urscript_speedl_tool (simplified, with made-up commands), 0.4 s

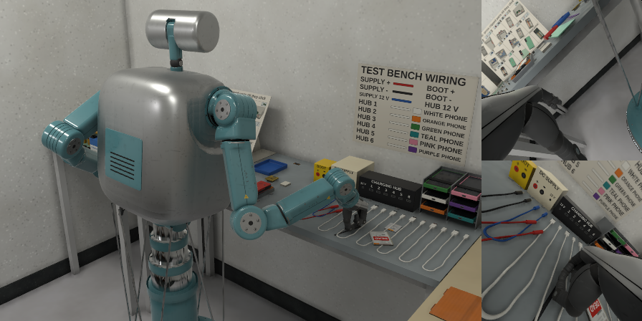R 342 746 1340, 0 100 0, 77 0 63, 0, tips 17 40 106, 20 51 107, 6 44 65. L -414 823 1674, 0 100 0, -67 0 -74, 96, tips 15 12 123, 21 -106 124, 4 -106 125. Base. Camera 1543, 0 36 93, 100 1 0

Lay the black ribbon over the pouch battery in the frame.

right: speedl(in_tool([0.006, -0.034, 0.000, 0.00, 0.00, 0.00]), a=5)
right: rq_move(255)
right: set_thumb([0.000, 0.000, 0.000])
right: set_index([0.000, 0.000, 0.000])
right: set_middle([0.000, 0.000, 0.005])
left: speedl(in_tool([0.000, 0.000, 0.000, 0.00, 0.00, 0.00]), a=5)
left: rq_move(0)
left: set_thumb([0.000, 0.000, 0.000])
left: set_index([0.000, 0.000, 0.000])
left: set_middle([0.000, 0.000, 0.000])
set_base([0.000, 0.000, 0.000])
